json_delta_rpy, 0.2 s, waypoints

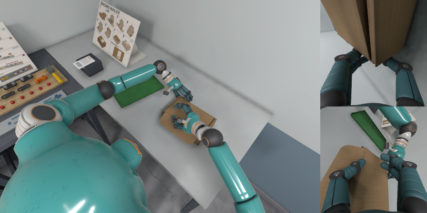R 462 7 118, 30 86 -42, 68 12 72, 34, tips 0 -27 145, 12 23 146, -12 24 146. L 612 38 42, 10 -77 -63, 10 64 -76, 19, tips 0 19 145, 12 -18 147, -12 -18 147. Base. Camera 58 -219 759, 47 38 -80, 65 -76 2

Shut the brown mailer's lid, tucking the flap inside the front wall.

{"right": {"position": {"x": 3.0, "y": -0.8, "z": -0.6}, "rotation": {"roll": -0.1, "pitch": -0.4, "yaw": -0.2}, "grip": 0.08, "thumb": {"thumb_x": 0.0, "thumb_y": 9.3, "thumb_z": -2.0}, "index": {"index_x": 0.0, "index_y": -4.8, "index_z": -1.1}, "middle": {"middle_x": 0.0, "middle_y": -4.8, "middle_z": -1.1}}, "left": {"position": {"x": -0.2, "y": 0.1, "z": -0.2}, "rotation": {"roll": 0.0, "pitch": 0.0, "yaw": -0.1}, "grip": 0.16, "thumb": {"thumb_x": 0.0, "thumb_y": 0.3, "thumb_z": 0.1}, "index": {"index_x": 0.0, "index_y": -0.2, "index_z": 0.1}, "middle": {"middle_x": 0.0, "middle_y": -0.1, "middle_z": 0.4}}, "base": {"forward": 0.1, "left": 0.2, "turn_left": 0.0}}
